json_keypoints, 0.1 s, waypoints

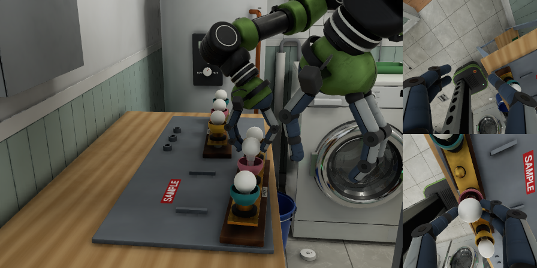R 372 109 146, -3 1 -100, 96 -28 -3, 36, tips 0 -28 145, 12 26 147, -12 25 147. L 277 485 271, 0 0 -100, 81 -59 0, 67, tips 0 43 145, 12 -42 147, -12 -41 147. Base. Camera 373 971 470, 12 -94 -33, -99 -13 -1
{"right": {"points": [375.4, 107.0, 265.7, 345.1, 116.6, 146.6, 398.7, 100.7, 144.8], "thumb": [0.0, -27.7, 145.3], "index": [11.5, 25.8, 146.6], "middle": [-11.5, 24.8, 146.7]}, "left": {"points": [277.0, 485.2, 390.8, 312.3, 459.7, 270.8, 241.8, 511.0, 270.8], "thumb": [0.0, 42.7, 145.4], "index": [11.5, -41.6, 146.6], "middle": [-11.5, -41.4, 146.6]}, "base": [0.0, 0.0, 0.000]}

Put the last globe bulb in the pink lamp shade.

{"right": {"points": [374.1, 107.2, 253.7, 352.3, 114.5, 134.2, 391.5, 102.8, 133.3], "thumb": [0.0, -18.9, 143.4], "index": [11.5, 18.2, 144.7], "middle": [-11.5, 18.4, 145.4]}, "left": {"points": [277.6, 484.6, 390.3, 312.1, 458.7, 270.1, 241.6, 510.7, 270.6], "thumb": [0.0, 43.0, 145.4], "index": [11.5, -42.0, 146.7], "middle": [-11.5, -41.7, 146.6]}, "base": [-0.1, -0.2, 0.000]}
